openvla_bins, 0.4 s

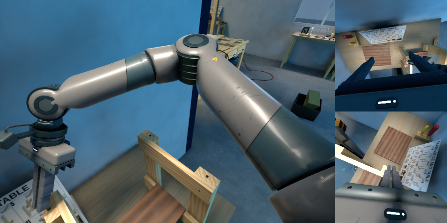R -310 225 401, -23 96 18, -89 -28 35, 6. L -505 43 267, 0 79 61, 66 -45 59, 128. Base. Head -18 37. Camera 923, 0 -79 -61

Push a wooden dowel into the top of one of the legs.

128 130 130 128 128 128 0 128 128 128 128 128 128 255 128 128 128 128 128
